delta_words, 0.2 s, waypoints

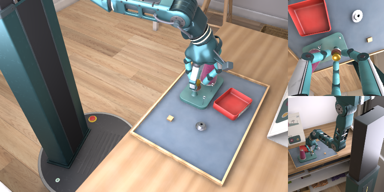R 161 521 571, 1 100 0, -100 1 -4, 33, tips 0 -25 153, 22 13 152, -21 12 152. Base. Camera 1368, 0 72 70, 100 1 0

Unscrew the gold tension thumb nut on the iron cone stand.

R down 1 ccw 1t500499500i500500500m499500500 B500500500
